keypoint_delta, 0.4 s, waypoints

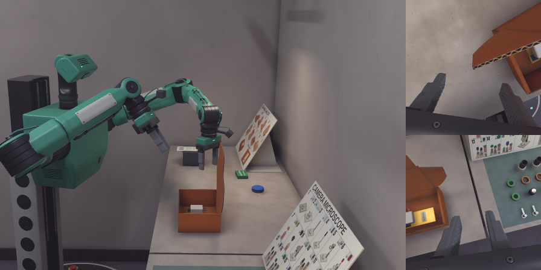R -113 412 1394, 57 81 -13, -8 -10 -99, 34. L 34 602 1797, 0 100 -1, -62 -1 -78, 77. Base. Camera 757, 1 26 97, 100 -2 0

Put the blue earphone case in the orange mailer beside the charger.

R500500500500500500500500500 L606519569474501535529500466 B500500500
